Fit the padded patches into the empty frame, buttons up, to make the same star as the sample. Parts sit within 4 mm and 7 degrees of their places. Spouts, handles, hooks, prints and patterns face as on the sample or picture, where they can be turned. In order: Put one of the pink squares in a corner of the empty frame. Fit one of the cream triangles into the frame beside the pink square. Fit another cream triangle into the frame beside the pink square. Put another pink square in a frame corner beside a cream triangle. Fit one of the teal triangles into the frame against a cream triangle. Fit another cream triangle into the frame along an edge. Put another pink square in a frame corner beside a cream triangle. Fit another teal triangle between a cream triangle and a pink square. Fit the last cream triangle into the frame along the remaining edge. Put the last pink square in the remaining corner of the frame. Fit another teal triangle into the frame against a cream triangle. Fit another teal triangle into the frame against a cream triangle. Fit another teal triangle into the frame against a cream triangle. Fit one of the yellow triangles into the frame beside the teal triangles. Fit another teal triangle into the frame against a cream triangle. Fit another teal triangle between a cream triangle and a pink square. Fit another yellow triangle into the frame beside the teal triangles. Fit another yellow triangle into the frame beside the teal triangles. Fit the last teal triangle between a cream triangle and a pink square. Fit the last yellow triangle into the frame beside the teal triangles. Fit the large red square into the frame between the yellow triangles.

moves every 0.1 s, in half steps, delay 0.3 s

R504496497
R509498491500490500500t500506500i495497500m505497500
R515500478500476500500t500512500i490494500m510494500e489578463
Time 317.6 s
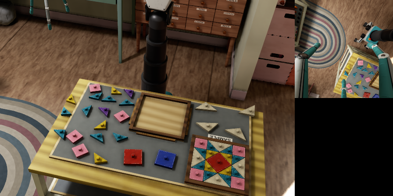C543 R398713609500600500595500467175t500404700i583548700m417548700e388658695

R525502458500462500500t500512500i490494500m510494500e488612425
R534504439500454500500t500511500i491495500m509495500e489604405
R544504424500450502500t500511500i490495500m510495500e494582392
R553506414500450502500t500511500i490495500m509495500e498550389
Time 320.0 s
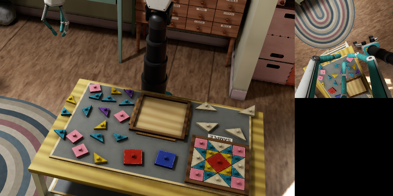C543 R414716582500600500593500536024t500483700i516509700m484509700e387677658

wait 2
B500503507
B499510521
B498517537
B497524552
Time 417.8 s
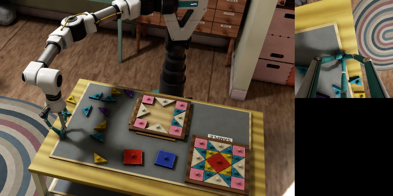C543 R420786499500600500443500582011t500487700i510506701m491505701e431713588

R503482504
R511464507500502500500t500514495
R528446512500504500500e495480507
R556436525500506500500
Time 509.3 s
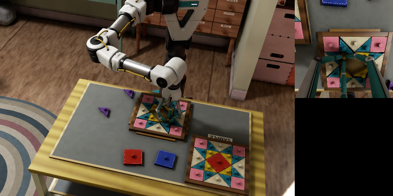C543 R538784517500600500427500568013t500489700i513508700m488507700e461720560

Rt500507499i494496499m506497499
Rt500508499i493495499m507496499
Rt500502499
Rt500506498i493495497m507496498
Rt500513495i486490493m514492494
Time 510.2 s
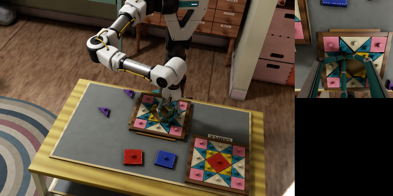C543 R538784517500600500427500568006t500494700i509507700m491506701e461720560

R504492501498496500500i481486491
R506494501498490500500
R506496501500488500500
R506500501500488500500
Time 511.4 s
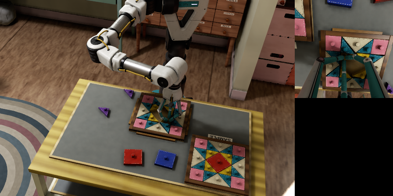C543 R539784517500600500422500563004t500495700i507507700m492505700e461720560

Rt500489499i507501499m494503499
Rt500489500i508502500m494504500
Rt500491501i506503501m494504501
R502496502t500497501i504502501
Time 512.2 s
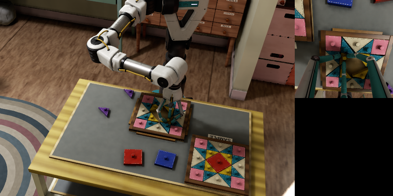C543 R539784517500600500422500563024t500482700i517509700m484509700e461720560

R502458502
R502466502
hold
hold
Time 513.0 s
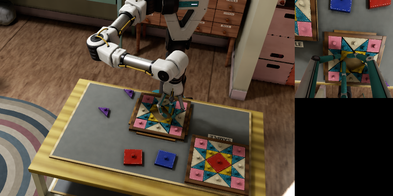C543 R538776517500600500422500563023t500482700i515509700m485509700e462716559

R488504469500540500500
R485512464500544500500
R488524467500546500500
R493532477500546500500
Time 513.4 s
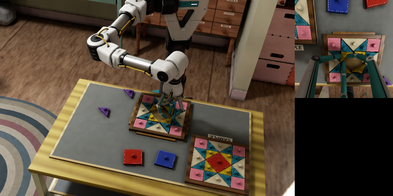C543 R538776514500600500430500571023t500482700i515509700m485509700e462717559

R496532488498546500500
R500528498498544500500
R500520502498538500500
R502514502500530500500
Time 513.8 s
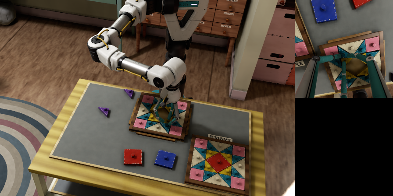C543 R536780510500600500447500585023t500482700i515509700m485509700e462718559

R502508502500520500500
R502506502
hold
hold
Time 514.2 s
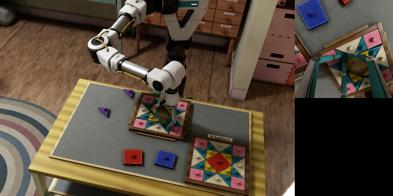C543 R536784510500600500466500594023t500482700i515509700m485509700e462720559

hold
Rt500503500i497498500m502498500
Rt500505500i495497500m504497500
Rt500505500m504497500
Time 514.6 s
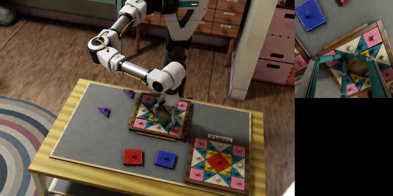C543 R536784510500600500469500595022t500483700i515509700m485509700e462721559

Rt500506500i495497500m504498500
Rt500506500i494496500m505497500
Rt500507499i494496499
Rt500508499i493495499m506497499
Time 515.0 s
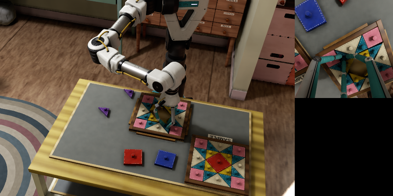C543 R536784510500600500469500595015t500486700i512508700m488507700e462721559

Rt500503499i493495499m507496499
hold
Ri497497498m507496499
Rt500508498i492494496m507496497
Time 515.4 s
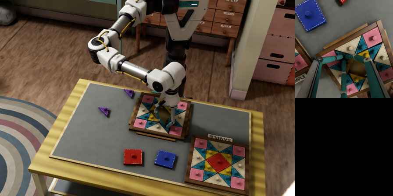C543 R536784510500600500468500595010t500490701i510507701m490506701e462721559

Rt500513495i485490493m514493493
Rt500518493i479487490m519490490
Ri479487490m520489490
R502498502
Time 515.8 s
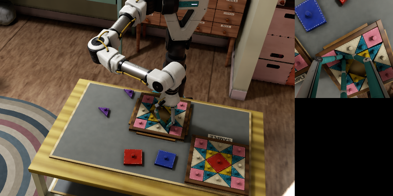C543 R536784510500600500468500595008t500489700i509506701m491504701e462721559

R502496502m519489491
R502494502
R502492500500496502500
R500492498500492502500
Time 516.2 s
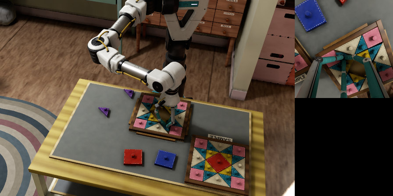C543 R536784510500600500468500595004t500492699i506506700m492504700e462721560

R499494496500488500500
R497498496500488500500
hold
R500500500
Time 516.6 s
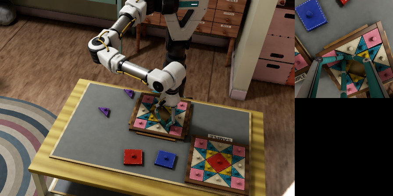C543 R536784509500600500466500594004t500492699i506506700m492504700e463720559

hold
R502500502
hold
hold
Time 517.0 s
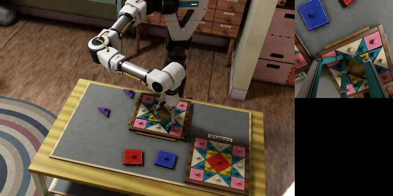C543 R535784509500600500462500593004t500492699i506506700m492504700e463720559

Rt500513495i484488492m517491492
Rt500504498i494494496m508496496
Rt500494500i505500499m497503499
Rt500492501i509503500m494505500
Rt500493500i509503500m494505500
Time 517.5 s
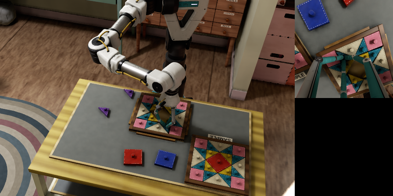C543 R535784509500600500462500592004t500492699i506506700m492504700e463720559

Rt500495500i507503500m495503500
Ri502501500m498501500
Rt500501500i499500500
R500492502m501499500
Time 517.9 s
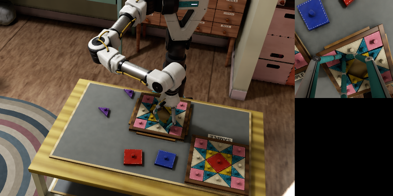C543 R535784509500600500462500592022t500483699i515509700m485509699e463720559

R500482502
R500470502
R503460504
R503456504
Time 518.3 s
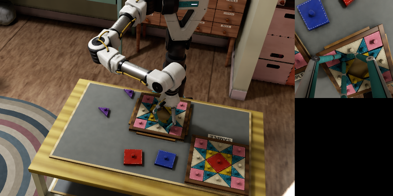C543 R535784509500600500462500593022t500483699i515509700m485509699e463720559

R503462504
R502472502
hold
hold
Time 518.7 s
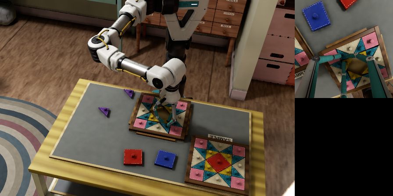C543 R535778509500600500462500593022t500483699i515509700m485508699e463718559

hold
hold
R482496515500486500500
R461498529500474500500
R426498550500462500500
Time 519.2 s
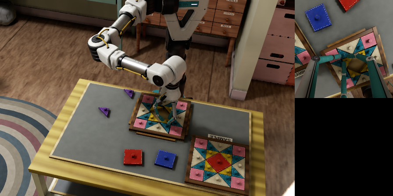C543 R535776509500600500462500592022t500483699i515509700m485508699e463717558

R404502565500458500500
R394514570500456500500e400496580
R402528565500458500500e408498581
R432538547500464500500
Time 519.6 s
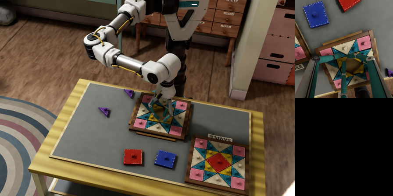C543 R528776513500600500450500587022t500483699i515509700m485508699e458717562

R465540527500470500500
R489532511
R501522504
hold
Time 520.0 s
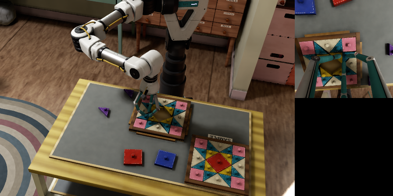C543 R514781522500600500432500573022t500483699i515509700m485508699e443716574

hold
hold
Rt500502500i498498500m502499500
Rt500504500i496497500m504498500
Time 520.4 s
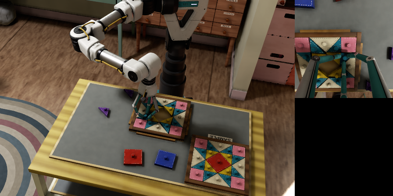C543 R513784523500600500428500569022t500483699i515509699m485508699e441718575

Rt500504500
Rt500505500i495498500m504498500
Rt500505500i495497500m505498500
Rt500505500i494497500m505497500
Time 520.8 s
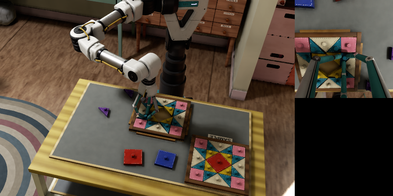C543 R513784523500600500428500569018t500485699i513507700m487507700e442718575

Rt500505500i494497499m506497499
Rt500505500i493496499m507496499
Rt500506500i493496499
Rt500507500i497498499m507496499
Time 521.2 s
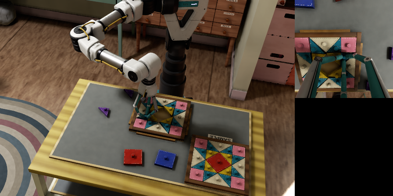C543 R513784523500600500428500569012t500489700i511506701m488506701e441718575

Rt500503499i495497498m504498498
Rt500509496i488492495m512494495
Rt500514494i481488492m519490492
Rt500517493i477486490m523487490
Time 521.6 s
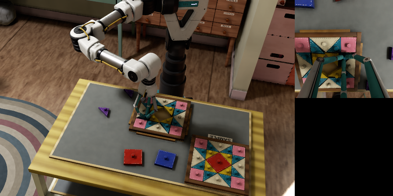C543 R513784523500600500428500569008t500492701i511507702m490505701e441718575

hold
hold
R500496502500498500500
R498494502500490500500
